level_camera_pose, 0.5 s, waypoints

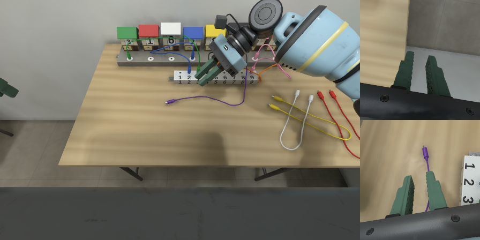R 65 344 344, -68 69 -24, -32 1 95, 20. L -390 259 223, 0 100 8, -100 0 8, 20. Base. Head 0 60. Camera 441, 0 87 50, 100 0 0
R516586336432569476468501595020 L402565306500600508400500508020 B500500500 E500500

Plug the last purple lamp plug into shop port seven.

R512593337426565482477501597020 E499500
